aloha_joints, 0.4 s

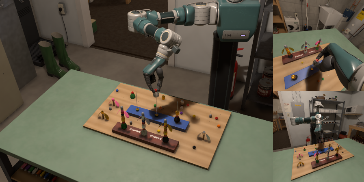R joints 100 72 -90 110 -125 88 -71, 567 -365 191, 33 15 -93, 42 -91 0, 0, tips 16 36 124, 16 57 125, 7 45 63, -10 43 56, -22 42 51. Torso joints 622. Base. Camera 1659 -247 1054, -77 -14 -62, -13 99 -6
[1.744, 1.254, -1.572, 1.914, -2.179, 1.534, -1.246, 0.00, 0.016, 0.036, 0.124, 0.016, 0.057, 0.125, 0.007, 0.045, 0.063, -0.010, 0.043, 0.056, -0.022, 0.042, 0.051, 0.622, 0.000, 0.000, 0.000]

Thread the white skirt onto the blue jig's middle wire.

[1.689, 1.263, -1.595, 1.930, -2.224, 1.487, -1.203, 0.00, 0.017, 0.049, 0.119, 0.018, 0.043, 0.120, 0.007, 0.045, 0.063, -0.010, 0.042, 0.056, -0.021, 0.041, 0.051, 0.622, 0.000, 0.000, 0.000]
